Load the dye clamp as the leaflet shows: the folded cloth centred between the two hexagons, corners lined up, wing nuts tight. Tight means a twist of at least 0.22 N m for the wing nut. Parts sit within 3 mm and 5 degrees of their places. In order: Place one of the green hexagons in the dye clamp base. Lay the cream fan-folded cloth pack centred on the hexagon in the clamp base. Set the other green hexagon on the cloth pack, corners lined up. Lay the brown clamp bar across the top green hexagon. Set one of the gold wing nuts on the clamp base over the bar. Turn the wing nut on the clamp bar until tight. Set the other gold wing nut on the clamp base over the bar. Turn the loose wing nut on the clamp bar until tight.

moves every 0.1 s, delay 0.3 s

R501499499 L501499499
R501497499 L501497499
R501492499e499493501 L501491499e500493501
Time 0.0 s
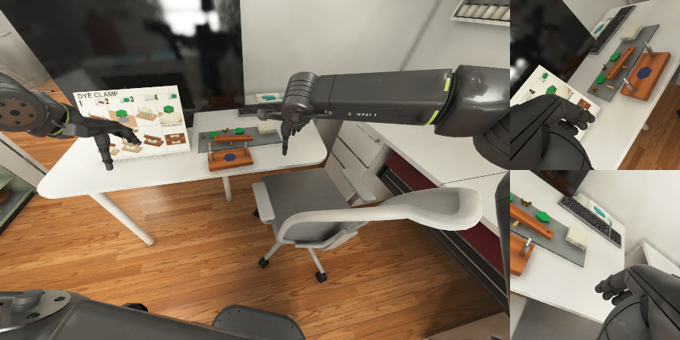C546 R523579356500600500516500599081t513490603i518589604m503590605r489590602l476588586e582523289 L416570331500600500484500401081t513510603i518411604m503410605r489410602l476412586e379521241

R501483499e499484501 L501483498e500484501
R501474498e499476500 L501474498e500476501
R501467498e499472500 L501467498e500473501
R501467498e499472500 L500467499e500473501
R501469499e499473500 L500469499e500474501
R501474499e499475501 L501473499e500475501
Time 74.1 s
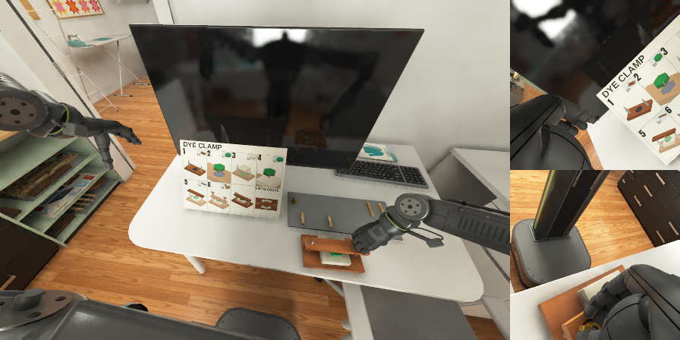C546 R588640299522597505406522476014t513526605i518551605m504552605r489553602l477554592e626555249 L416570332500600500484500401081t513510603i518411604m503410605r489410602l476412586e379521241

R495499505502579502500t500502500e503508474
R497499506502579502500r501498500e501511483
R498499506502580501500t501502500
R500499507502581500500r501497499
R501499507503582500500t502503499m501499500r500497499
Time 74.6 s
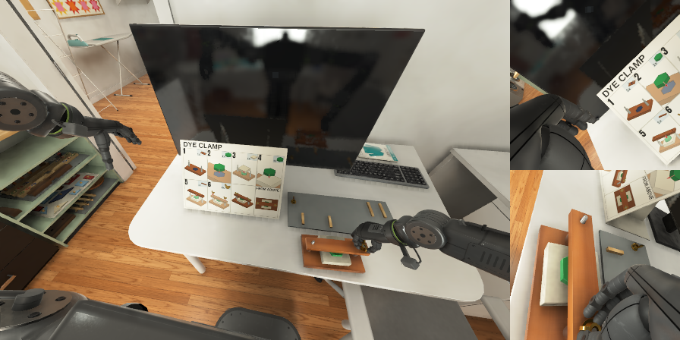C546 R586640300515597482436523573014t512526604i518551605m503552605r489553602l477554592e629557236 L416570332500600500484500401081t513510603i518411604m503410605r489410602l476412586e380521241

R503500507503583500500e494509528
R504498506503578499500
R502490503502541499500r500497499
R498481500502495499500r500497499
R496477496501456500500
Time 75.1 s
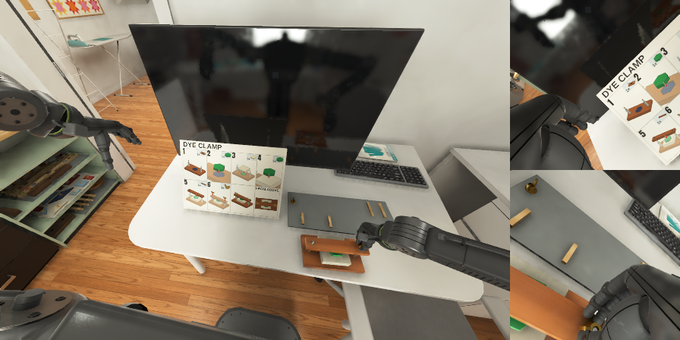C546 R585640302491597479536523590013t512526604i518551605m503552605r490553603l477554592e628561238 L416570332500600500484500401081t513510603i518411604m503410605r489410602l476412586e379521241

R496480493500434500500
R498487492501424500500t500500501r500501500
R500493492501421501500t499499501r500502500
R502496493502420501500t499498501
R503498494502419501500
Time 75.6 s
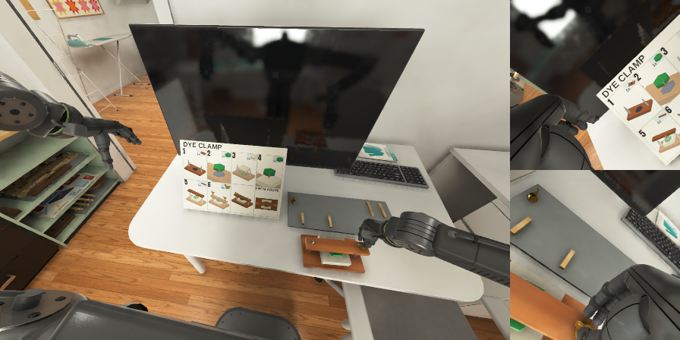C546 R585634301497597478515523596011t513529604i518551605m504552605r490550602l477554592e629559236 L416570332500600500484500401081t513510603i518411604m503410605r489410602l476412586e380521241

R504498494502419502500
R505498495501419502500
R505498496500419502500e496500530
R506498497500418502500e494500536
R506499498500418502500e492496541
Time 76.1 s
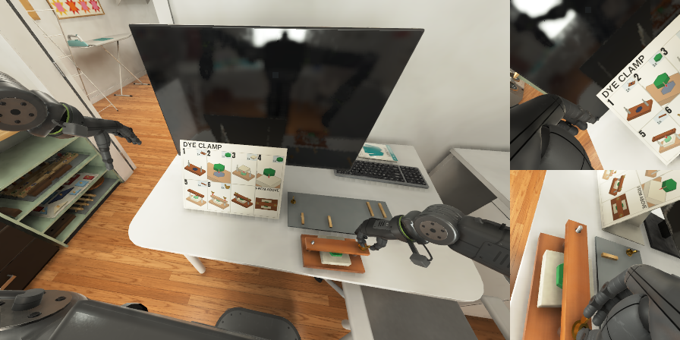C546 R587633299519597487421523556012t513527605i518551605m504552605r490552602l477554592e630558232 L416570332500600500484500401081t513510603i518411604m503410605r489410602l476412586e379521241

R506498500499418502500e490497542
R506499501499419501500e488488545
R506499502499422500500e486483545
R505498502499441500500e488483534 Le499502501
R504498501499465499500
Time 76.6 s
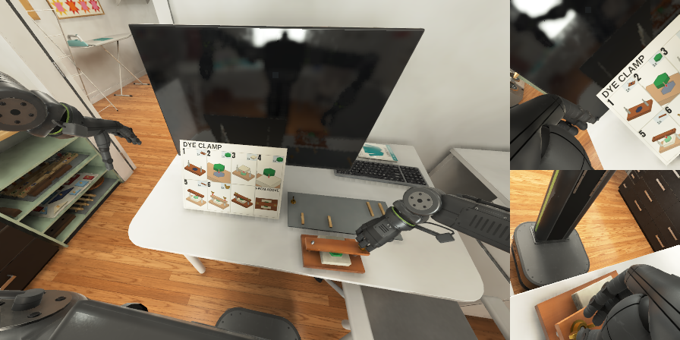C546 R589633299519598511414521453012t513527605i518551605m504552605r490552602l477554592e627557244 L416570332500600500484500401081t513510603i518411604m503410605r489410602l476412586e379521241

hold
hold
hold
hold
R500514500500495500500
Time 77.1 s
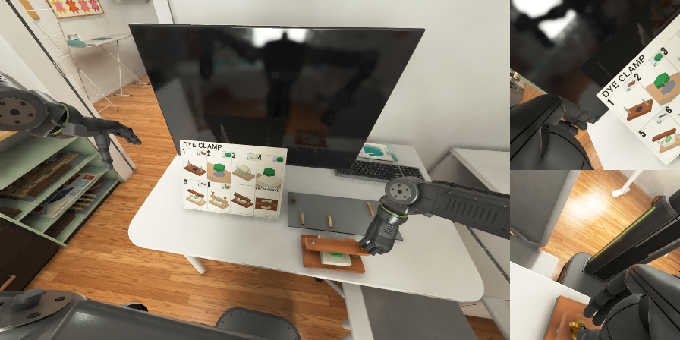C546 R590633300509598519458521412012t513527605i518551605m504552605r490552602l477554592e624552255 L416570331500600500484500401081t513510603i518411604m503410605r489410602l476412586e379521241

R500525499
R499525498500514500500
R497515496500538500500
R496507496500558500500m500502501e509503479
R495505497500567500500
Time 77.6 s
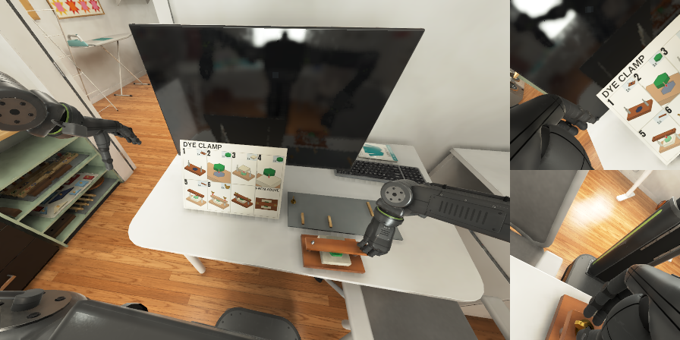C546 R590638300508598519461521410012t513527605i518551605m504552605r490552602l477554592e623553257 L416570332500600500484500401081t513510603i518411604m503410605r489410602l476412586e379521241

R495504499500571500500m499507504
R494503500500573500500m499508505r500500501
R494503501500573501500t501502499m499509506e510500465
R495503502500573501500m499510506e508502466
R495503503501573501500m499512507
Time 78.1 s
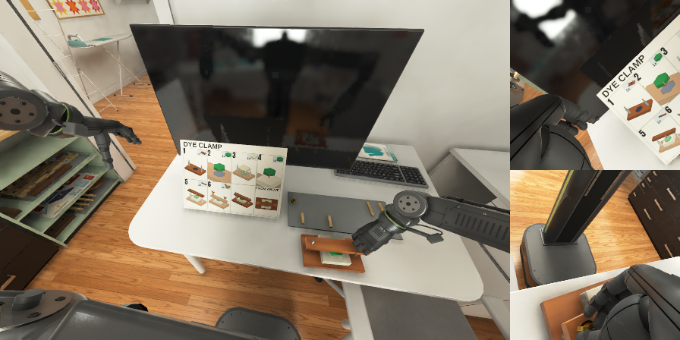C546 R589639299520598507409522464011t512525605i518551605m504547601r490552602l477554592e626555250 L416570332500600500484500401081t513510603i518411604m503410605r489410602l476412586e380521242

R496503504501573501500t501503499m499513507
R497503505501573502500m498514507
R498504505501573502500m498515507r500500499
R498504506501573502500m498516508
R500504506501573501500m499518508
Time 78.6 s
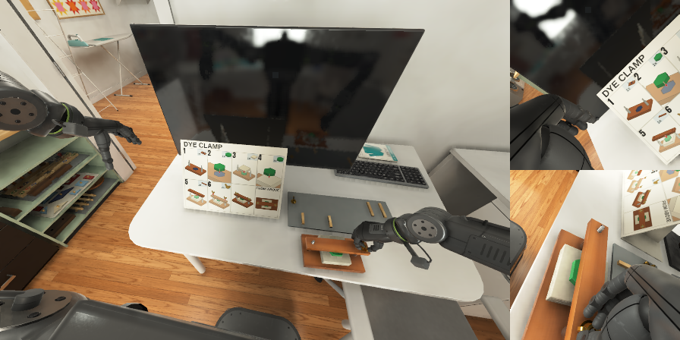C546 R587639300519597487421523557011t512526604i518551605m504547602r490553603l477554592e630556238 L416570332500600500484500401081t513510603i518411604m503410605r489410602l476412586e380521242

R501504506501573501500m499519508
R502504506502573501500t502504500m499520508e496507522
R503504506502573500500m499521508r500499500
R504503505502566500500m499522508
R502495502501530500500t503504499m499522507r500498500
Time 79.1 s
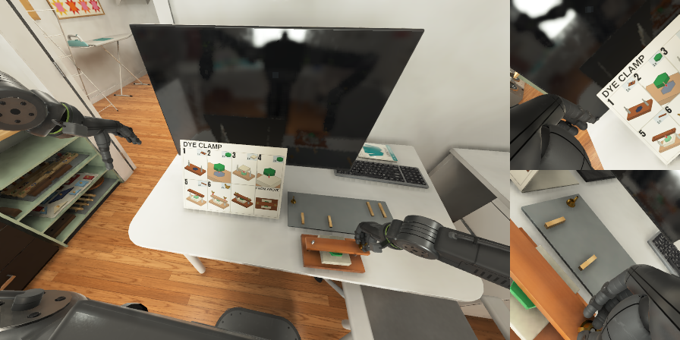C546 R585639302497598478514522597011t512526604i518551605m503547603r490553602l477554592e629559238 L416570332500600500484500401081t513510603i518411604m503410605r489410602l476412586e379521242

R499487499500487500500m499523507
R497483497500452500500m500523506r500497500
R497483494500432501500t501501500m500499499
R497487491501424501500t499498500m501485495r500501500
R499492491502420501500m501484495r500501500
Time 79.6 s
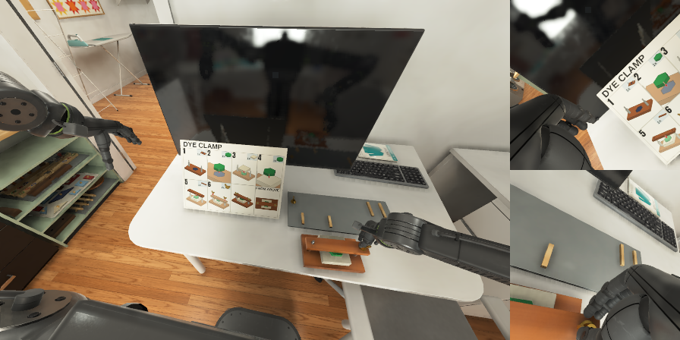C546 R585636302491598480540522589018t514530604i518551605m502569611r490552602l477554592e629559239 L416570332500600500484500401081t513510603i518411604m503410605r489410602l476412586e379521241

R501496492502419501500t498497501m500490497
R503497494502419501500e501494503
R505498495501420502500t499499500m500498499e499494514
R505498496501419502500
R506498496501419502500
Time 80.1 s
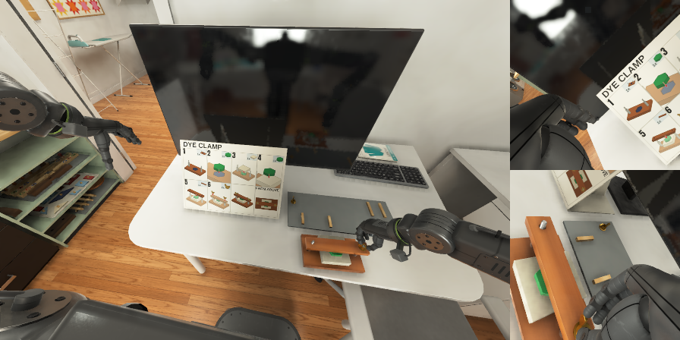C546 R586634299512597480449523583013t513527605i518551605m503553606r490552602l477554592e630557232 L416570332500600500484500401081t513510603i518411604m503410605r489410602l476412586e379521241

R506498497500419502500
R506498498499419502500e492497539
R506498500499418502500e489495543
R506498502499418501500e487492544
R506498503499422500500e485486542 Le500500501
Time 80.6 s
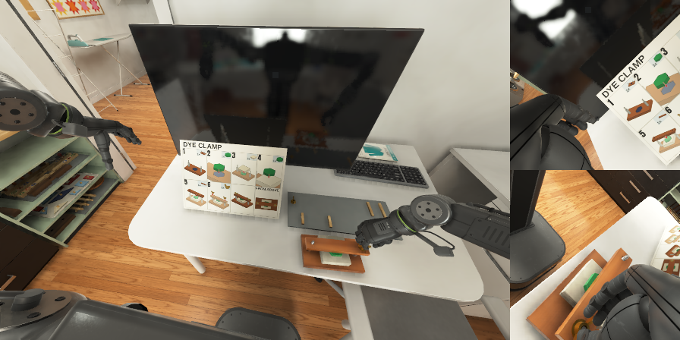C546 R589633299522598504404522481012t513527604i518551605m503551605r490552602l477554592e628556242 L416570332500600500484500401081t513510603i518411604m503410605r489410602l476412586e379521241

R504498502499443500500e488486531
hold
hold
hold
hold
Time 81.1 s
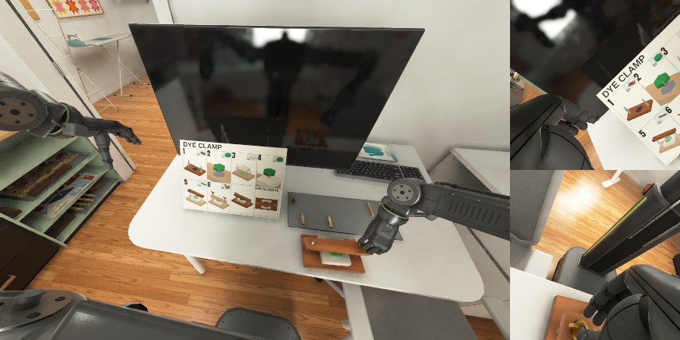C546 R590633300510598519453521414012t513527604i518551605m503552605r490552602l477554592e624552254 L416570331500600500484500401081t513510603i518411604m503410605r489410602l476412586e379521241

hold
R501514499500496500500
R501526499
R499526497500514500500
R497516496500538500500e504506492
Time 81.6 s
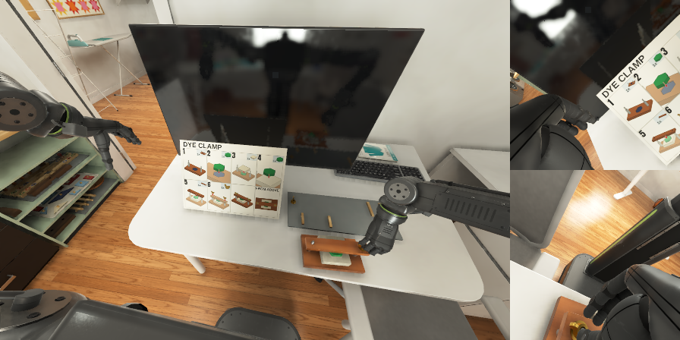C546 R590633300509598519460521411012t513527604i518551605m503552605r490552602l477554592e623551256 L416570331500600500484500401081t513510603i518411604m503410605r489410602l476412586e379521241

R496507496500558499500
R495504497500568500500m499505503
R494504499500571500500m499506505
R494504500500572501500m499508505
R495503501500573501500t501502500m499509506
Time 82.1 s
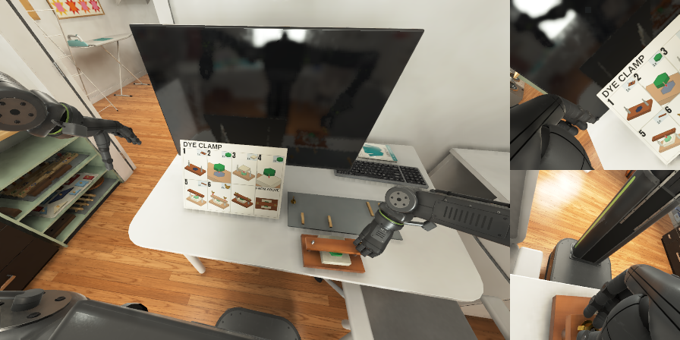C546 R590640299515598514430521432011t512526604i518551605m504547602r490552602l477554592e624554256 L416570332500600500484500401081t513510603i518411604m503410605r489410602l476412586e380521242

R496503502500573501500m499511506
R496503503500573501500t501503500m499512507
R496504504500573501500m499513507
R497504505501573501500m499514508
R498504505501573502500t502503500m499515508
